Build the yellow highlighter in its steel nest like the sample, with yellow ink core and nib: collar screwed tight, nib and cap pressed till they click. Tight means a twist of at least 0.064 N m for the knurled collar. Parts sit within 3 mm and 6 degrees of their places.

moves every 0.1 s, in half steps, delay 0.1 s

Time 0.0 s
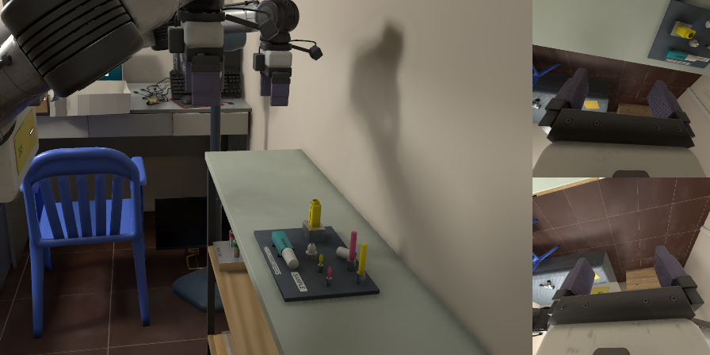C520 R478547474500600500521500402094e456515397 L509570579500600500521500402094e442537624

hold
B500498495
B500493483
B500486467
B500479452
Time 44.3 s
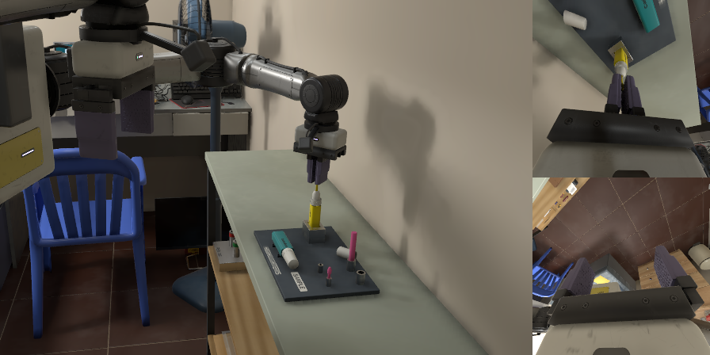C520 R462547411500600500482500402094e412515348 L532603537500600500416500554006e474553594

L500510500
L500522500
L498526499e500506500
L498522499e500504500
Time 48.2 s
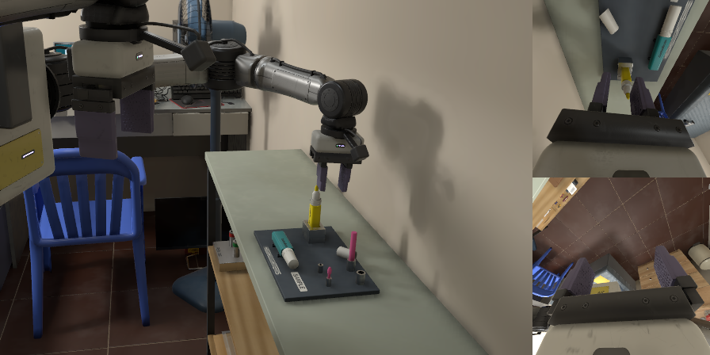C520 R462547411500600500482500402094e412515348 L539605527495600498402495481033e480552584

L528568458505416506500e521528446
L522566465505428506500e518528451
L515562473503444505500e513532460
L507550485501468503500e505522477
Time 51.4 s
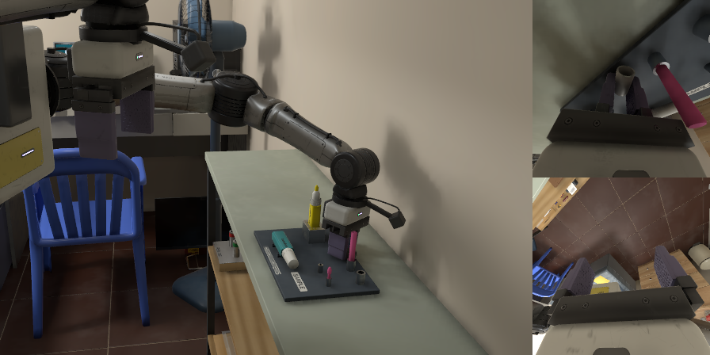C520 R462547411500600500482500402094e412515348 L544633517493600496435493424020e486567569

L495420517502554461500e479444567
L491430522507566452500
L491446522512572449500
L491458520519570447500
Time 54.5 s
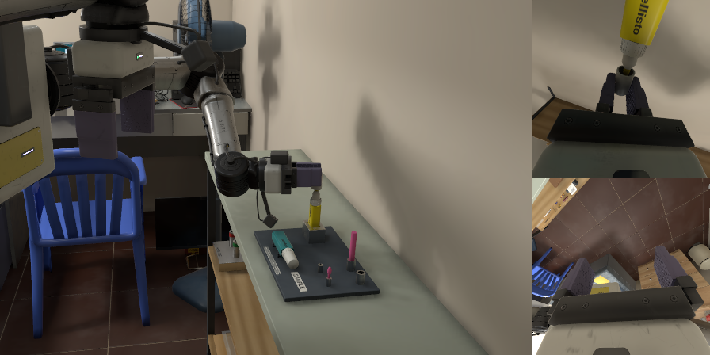C520 R462548411500600500482500402094e412515348 L534600537600495495505501600020e463561606

L500520500
L500522500
L500518500
L500514500
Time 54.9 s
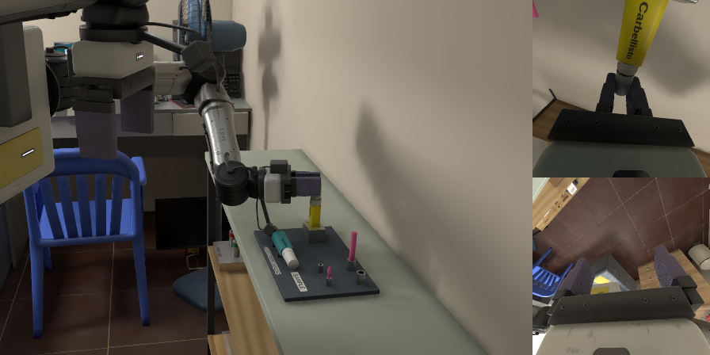C520 R462547411500600500482500402094e412515348 L534605537600495495505501600020e464565605

L500514500
L498514499501500503500
hold
L496508501
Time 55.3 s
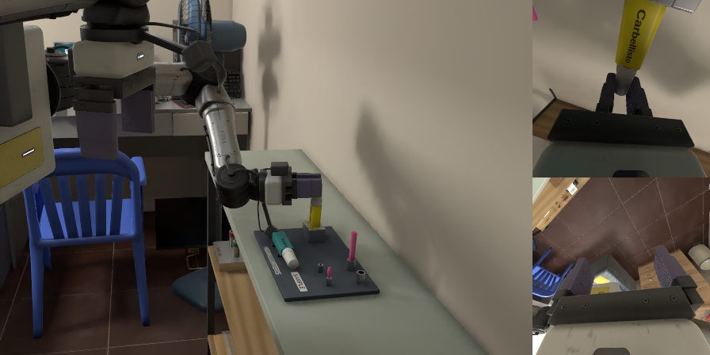C520 R462547411500600500482500402094e412515348 L534605537600494495505500600020e464566605

L496504501
L496498499
L498494499
hold
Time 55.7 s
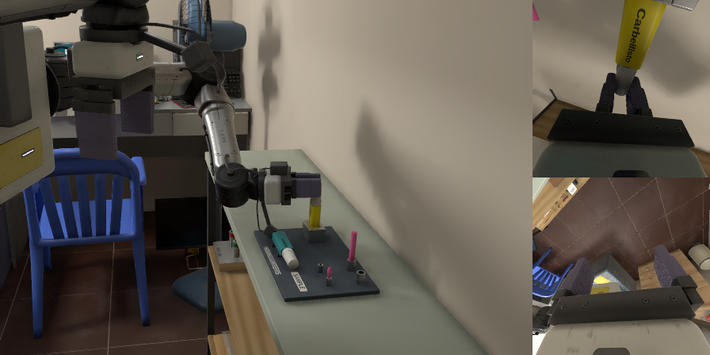C520 R462548411500600500482500402094e412515348 L534605537600494495505500600020e464565605

hold
hold
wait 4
L498502499
L498506499500500500515
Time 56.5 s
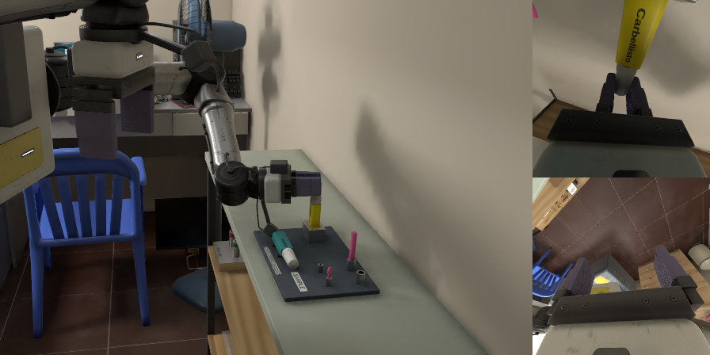C520 R462547411500600500482500402094e412515348 L534604537600495495505500600020e464565605

hold
hold
hold
hold
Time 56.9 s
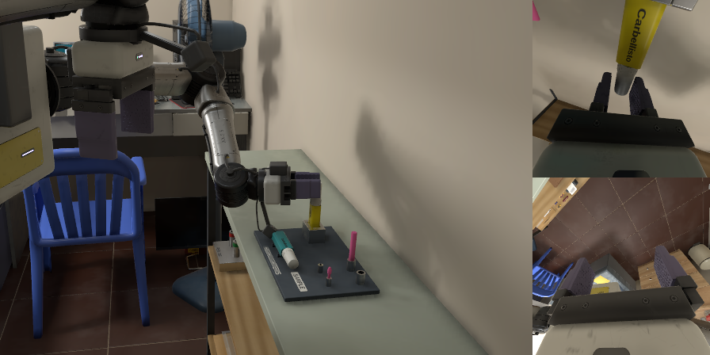C520 R462547411500600500482500402094e412515348 L534605537600495495505500600035e464565605

hold
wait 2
L487486502
L468470502500500500524
L448452505
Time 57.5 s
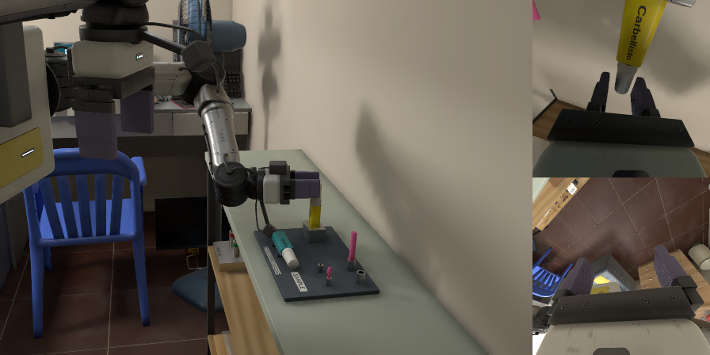C520 R462547411500600500482500402094e412515348 L533604537600495495505500600035e463565606

L436440503e468474534
L436436503e470472530
L442442505
L457458503
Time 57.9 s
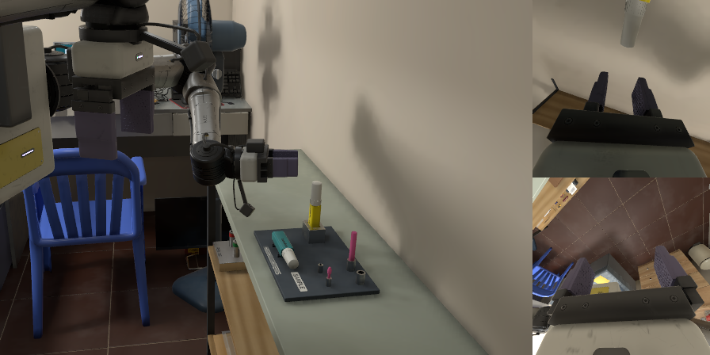C520 R462548411500600500482500402094e412515348 L520592538600495495505500600044e457560612

L473474500
L488486498
hold
hold
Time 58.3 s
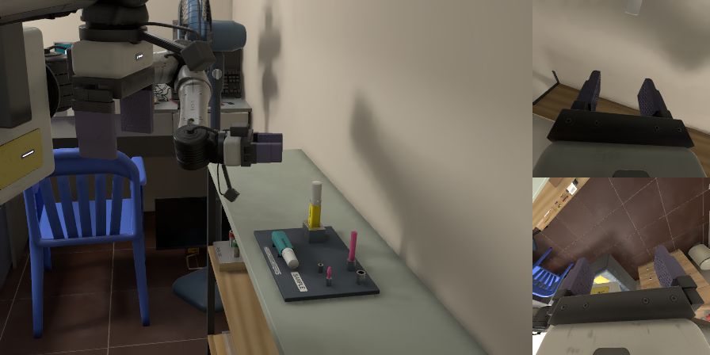C520 R462547411500600500482500402094e412515348 L513585538600495495505500600059e453559615

hold
hold
hold
hold
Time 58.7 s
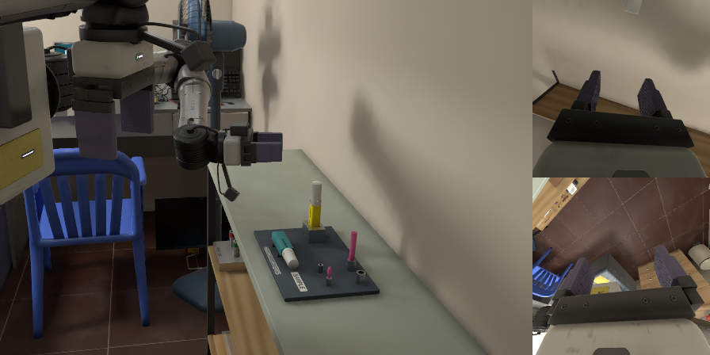C520 R462547411500600500482500402094e412515348 L513585538600495495505500600059e453559615

hold
hold
hold
hold
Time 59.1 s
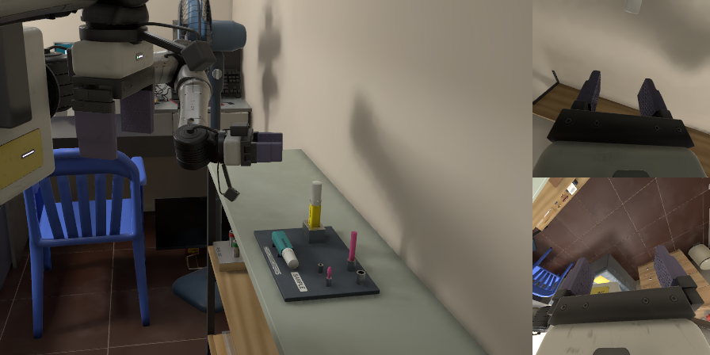C520 R462547411500600500482500402094e412515348 L513585538600495495505500600059e453559615

done
